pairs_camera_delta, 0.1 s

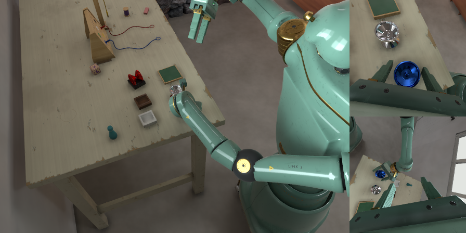R 68 -250 894, -27 94 19, -38 8 -92, 68. L 57 -32 1143, 15 4 99, 98 13 -15, 76. Camera 926, -6 -59 -80

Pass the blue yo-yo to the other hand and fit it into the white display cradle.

L: position x=+0 y=+0 z=+0 rotation rx=+0.0 ry=-0.1 rz=+0.0
